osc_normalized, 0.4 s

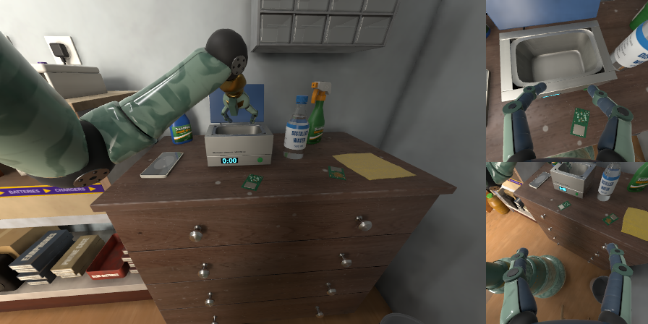R 341 -58 247, 12 76 -64, 98 -19 -4, 83, tips 0 -50 96, 0 49 97. L 413 337 141, 57 34 -75, 51 -86 0, 45, tips 0 28 96, 0 -28 97. Camera 102 60 243, 67 58 -47, 66 -76 0

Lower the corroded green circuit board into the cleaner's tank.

[0.000, 0.000, 0.000, 0.000, 0.000, 0.000, -1.00, 0.000, 0.000, 0.000, 0.000, 0.000, 0.000, -0.254, -0.364, -0.358, -0.035, 0.064, -0.238, -0.08, 0.000, 0.000, 0.000, 0.000, 0.000, 0.000]
